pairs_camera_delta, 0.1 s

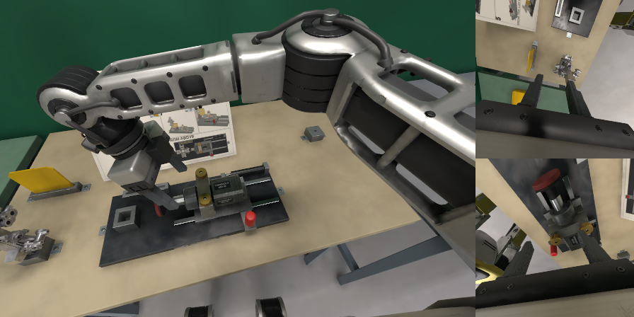R -125 52 386, 34 61 71, 0 -76 65, 78. L -437 -69 235, 0 65 76, 27 74 -62, 40. Base. Head -5 50. Camera 497, 0 -64 -77

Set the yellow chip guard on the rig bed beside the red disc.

R: position x=-1 y=+0 z=+0 rotation rx=+0.0 ry=+0.0 rz=-0.1 | L: position x=-1 y=+0 z=+0 rotation rx=+0.1 ry=+0.1 rz=-0.1 | base forward=-6 left=+0 turn_left=-1.8 | head pan=+0.2 tilt=+0.0
